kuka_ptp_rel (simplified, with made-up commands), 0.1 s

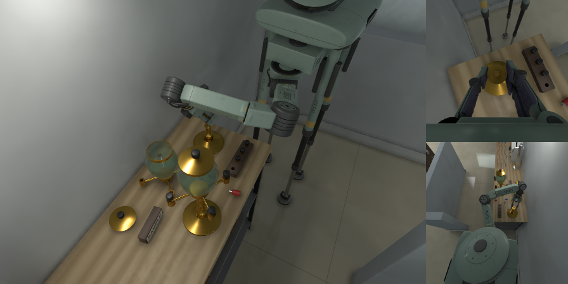R joints -29 110 79 95 38 115 114, 560 -158 162, -54 12 -83, 22 98 -1, 34. Torso joints 603. Base. Camera 1170 336 922, -52 -40 -76, -60 80 -1

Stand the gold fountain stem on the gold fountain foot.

PTP_REL {A1 1.27, A2 2.74, A3 2.51, A4 -0.17, A5 -0.07, A6 0.11, A7 6.48}
GRIP(28.5)
